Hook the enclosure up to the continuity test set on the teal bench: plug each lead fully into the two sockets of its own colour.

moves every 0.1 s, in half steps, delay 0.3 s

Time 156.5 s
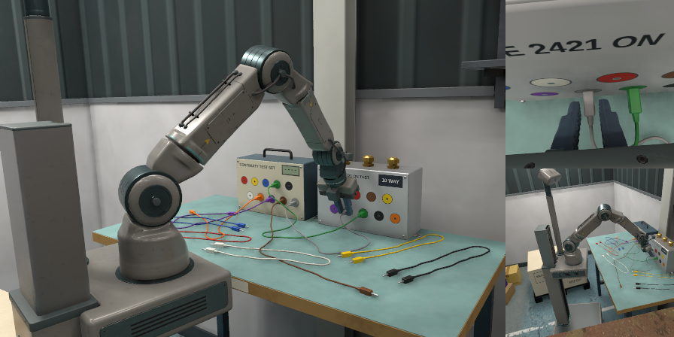C510 R568594581531587539579500439020e507487506

R485448476500506500504
R490434458500524500500
R499438450500542500500
R510450449500554500500
R516462449500560500500
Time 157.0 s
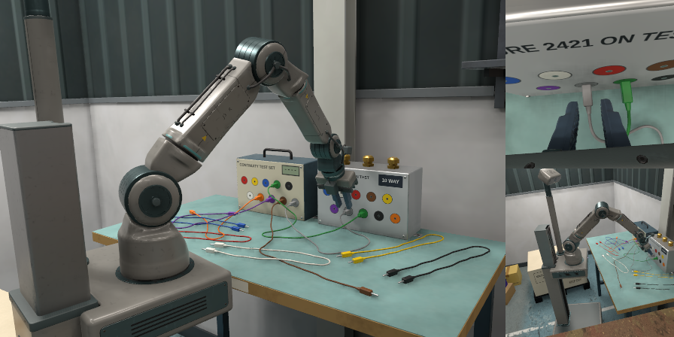C510 R566587577532587538577500436024e504482504

R521474449498562501500
R521482449498562501500e458498548
R520488451499562498500e468506545
R519492450499562498500e475512547
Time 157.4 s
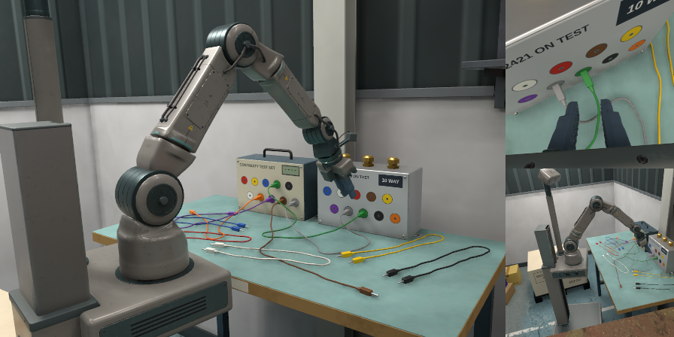C510 R569577566545586523545500410024e489474509

R517494450498562501500
R517496450498562501500
R515498451499562498500
R515500451499562498500
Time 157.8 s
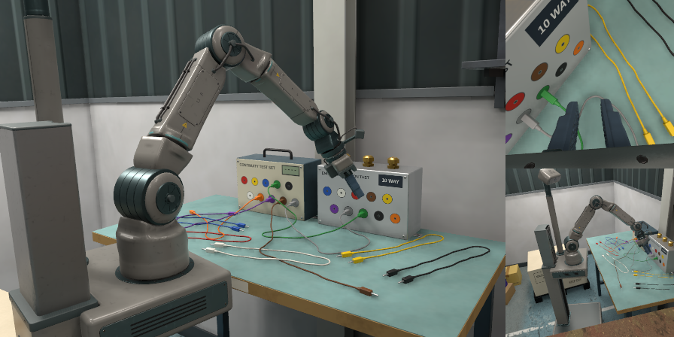C510 R573574555550587500499500400024e481474518

R513500452500562500500
R513502452500562500500
R513500452500562500500
R512500453500562500500
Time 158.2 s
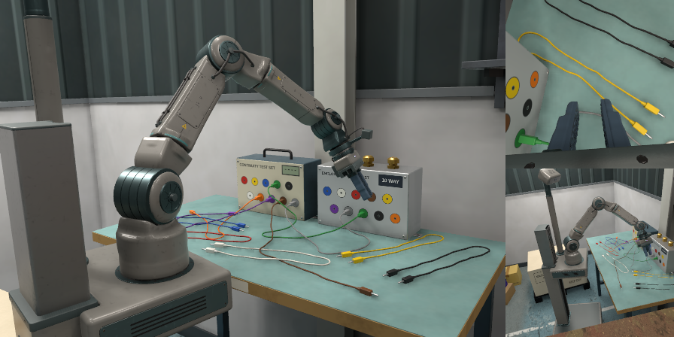C510 R577573544545586477453500412024e480479527

R512502453500560500500
R510502454498560501500
R511500456498562501500
R511500456500562500500
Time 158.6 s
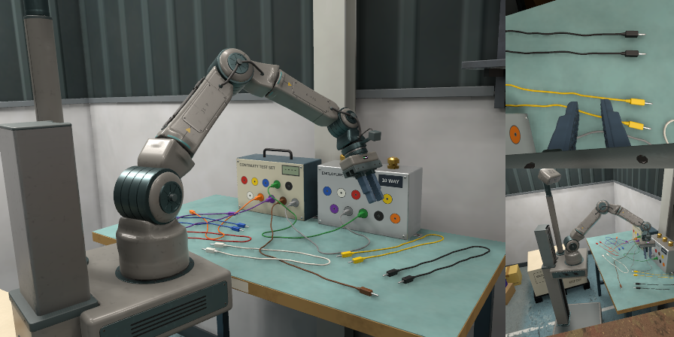C510 R580573534529587459418501443024e485487532

R509502456500560500500
R509504456500560500500
R510506460500562500500
R510508460500562500500
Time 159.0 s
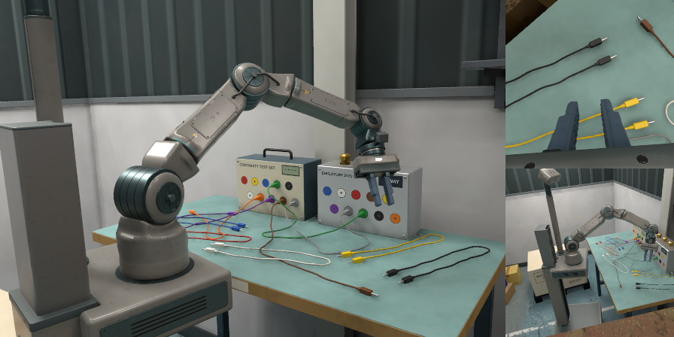C510 R582573524507586450401500486024e495496533

R510512460500562500500
R509516461500560500500
R510522460500560500500
R509530463502562499500
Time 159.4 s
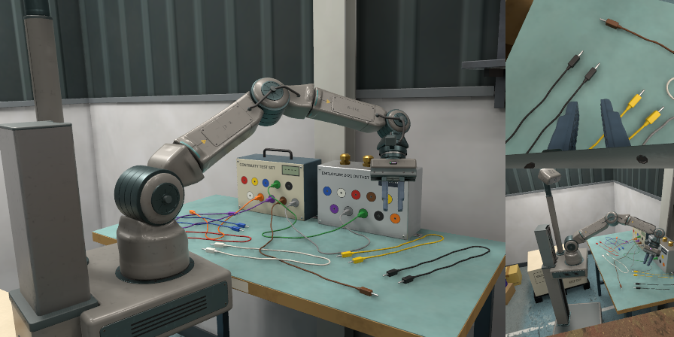C510 R584575516484587453406501533024e508506529

R508544464502560499500
R506556464501554502500
R498560472501540502500
R491552480500524500500
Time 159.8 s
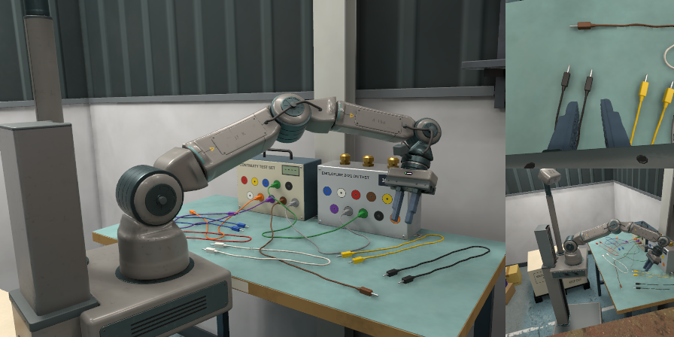C510 R587581507465587465431501572024e520516520

R491528491
R497508497
R500502500500500500500
hold
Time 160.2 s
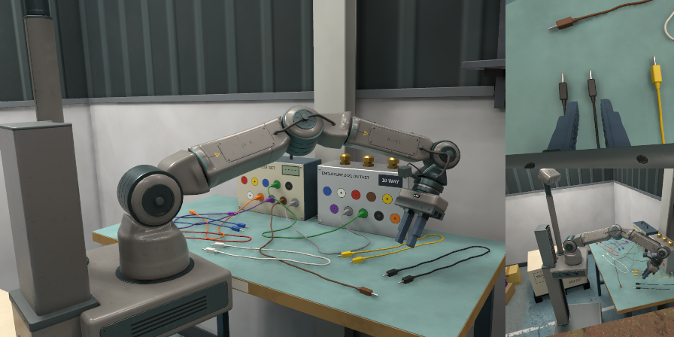C510 R586592502456587476452500588024e526523513

hold
R489518496
R479540492
R472554491500502500500
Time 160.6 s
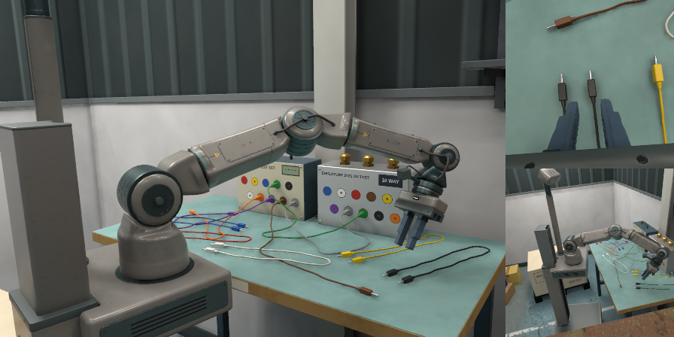C510 R586593502456587476452500588024e526524514

R469558490
R474552490
R483538492
R491520495
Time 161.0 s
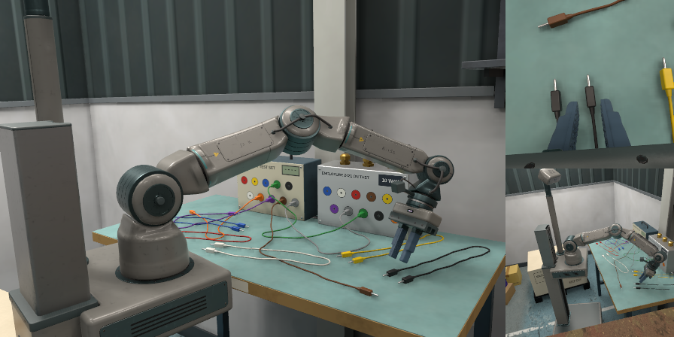C510 R581602500456586476453500588024e525523516

R497508499
R497508499500500500476
hold
hold
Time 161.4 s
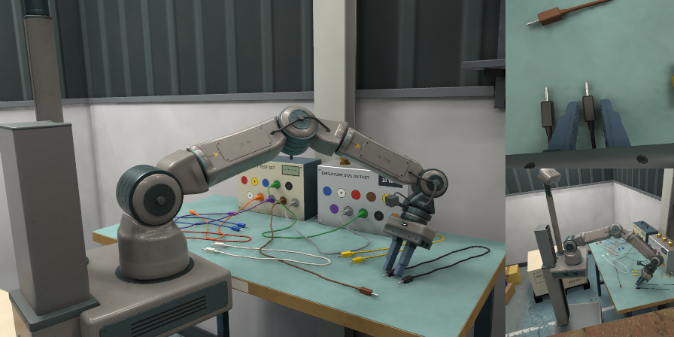C510 R579608499456587476453500588024e524524518

hold
hold
hold
R508484503
